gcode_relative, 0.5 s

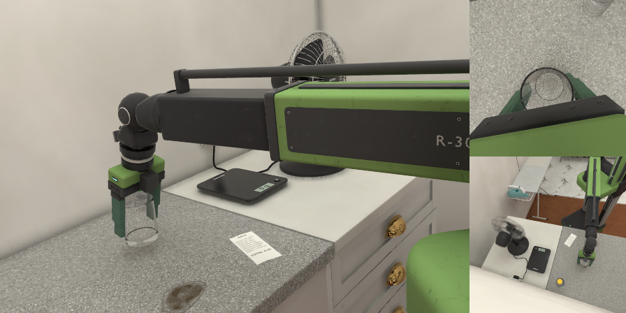R 560 621 71, 19 23 -95, 77 -63 0, 79. Camera -302 375 462, 95 2 -30, -2 -99 -12

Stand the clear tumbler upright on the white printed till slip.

G91 G1 X-7.5 Y-50.9 Z0.6 A-0.1 B0.0 C-2.7 S67.7
